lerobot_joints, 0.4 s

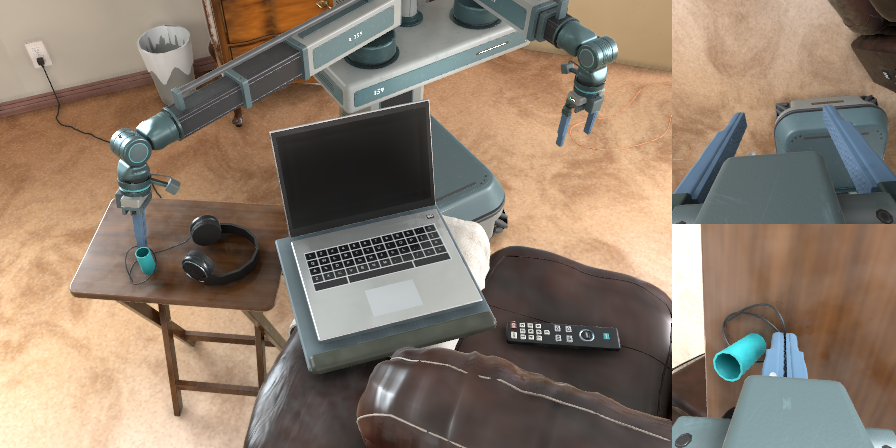R joints 76 146 146 8 -75 47, 267 -895 641, 19 -22 -96, -81 52 -28, 1. L joints 0 3 23 0 -90 0, 476 172 631, 0 0 -100, 0 -100 0, 80. Torso joints 380. Camera 1334 -925 1734, -61 29 -74, 48 88 -5
{"right_j1.pos": 75.7, "right_j2.pos": 146.2, "right_j3.pos": 146.2, "right_j4.pos": 7.8, "right_j5.pos": -74.6, "right_j6.pos": 46.8, "right_grip.pos": 1, "left_j1.pos": 0.3, "left_j2.pos": 2.9, "left_j3.pos": 23.2, "left_j4.pos": 0.0, "left_j5.pos": -90.1, "left_j6.pos": -0.3, "left_grip.pos": 100, "t1.pos": 380.1}

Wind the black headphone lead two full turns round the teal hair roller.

{"right_j1.pos": 76.0, "right_j2.pos": 154.0, "right_j3.pos": 154.0, "right_j4.pos": 5.0, "right_j5.pos": -77.4, "right_j6.pos": 54.4, "right_grip.pos": 0, "left_j1.pos": 0.3, "left_j2.pos": 2.9, "left_j3.pos": 23.1, "left_j4.pos": 0.0, "left_j5.pos": -90.1, "left_j6.pos": -0.3, "left_grip.pos": 100, "t1.pos": 380.1}
